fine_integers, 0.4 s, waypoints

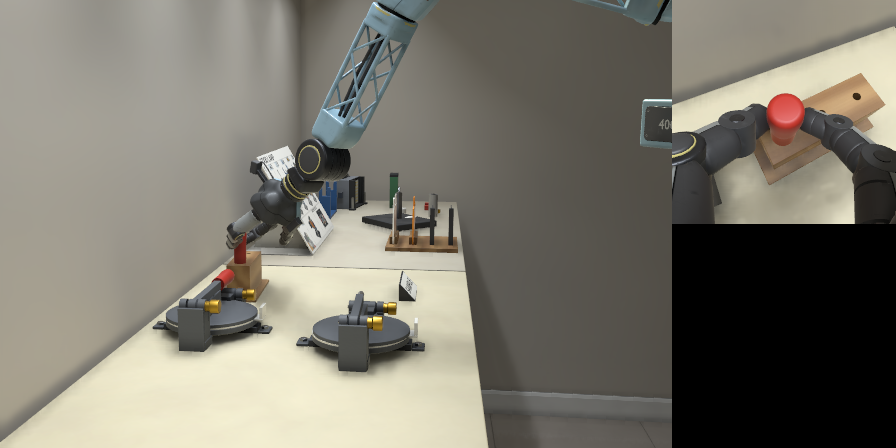R 740 -650 1029, 44 -63 -64, -82 -57 0, 20, tips 0 -22 175, 30 116 164, 0 21 177, -30 116 163. Camera 1141 933 1345, -36 -92 -17, -93 36 0
73968,-65045,102936,22519,-11765,10466,1986,0,-2237,17460,3034,11646,16383,0,2079,17698,-3034,11643,16312

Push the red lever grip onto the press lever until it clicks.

73998,-65097,104827,22518,-11763,10468,510,0,852,15932,3034,10360,17243,0,-2561,14947,-3034,10343,17175
